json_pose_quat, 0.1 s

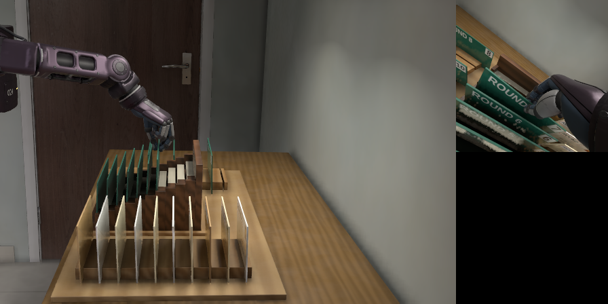R 531 -302 190, 2 9 -100, 100 -5 2, 0, tips 13 34 105, 21 45 106, 6 46 105, -8 36 47, -18 35 43. Base. Camera 567 -1555 521, 10 96 -26, 100 -9 4
{"arm": {"position": [0.531, -0.302, 0.190], "rotation": [0.025, -0.723, -0.689, -0.038], "gripper": 0.000, "thumb": [0.013, 0.034, 0.105], "index": [0.021, 0.045, 0.106], "middle": [0.006, 0.046, 0.105], "ring": [-0.008, 0.036, 0.047], "little": [-0.018, 0.035, 0.043]}, "base": [0.000, 0.000, 0.000]}

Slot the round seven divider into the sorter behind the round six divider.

{"arm": {"position": [0.531, -0.300, 0.186], "rotation": [0.014, -0.723, -0.690, -0.031], "thumb": [0.014, 0.047, 0.100], "index": [0.019, 0.038, 0.103], "middle": [0.005, 0.041, 0.103]}}
